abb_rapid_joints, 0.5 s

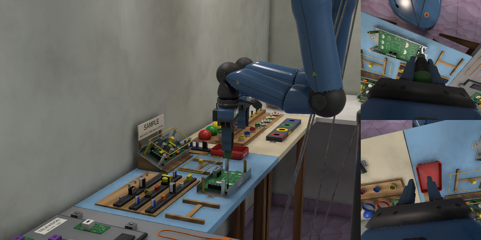R joints 2 -2 100 0 -98 -8, 423 -230 124, 0 0 -100, -10 100 0, 32. L joints -10 -22 125 0 -103 25, 294 179 165, 0 0 -100, -26 96 0, 31. Torso joints 840. Base. Camera -392 1637 650, 49 -84 -24, -86 -50 -1
T_ROB_R: MoveAbsJ [2.4,-2.2,100.3,-0.1,-98.0,-7.9], vmax, fine, tool0;
T_ROB_R: g_MoveTo 32.4;
T_ROB_L: MoveAbsJ [-9.7,-21.9,124.8,0.1,-103.0,25.0], vmax, fine, tool0;
T_ROB_L: g_MoveTo 30.5;
Set_torso [839.8];
Set_base [0.0,0.0,0.0];

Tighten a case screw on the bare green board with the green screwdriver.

T_ROB_R: MoveAbsJ [2.4,-2.2,100.2,-0.1,-98.0,-7.9], vmax, fine, tool0;
T_ROB_L: MoveAbsJ [-9.9,-21.9,124.1,0.2,-102.2,25.2], vmax, fine, tool0;
T_ROB_L: g_MoveTo 0.0;
Set_base [0.0,0.1,0.0];
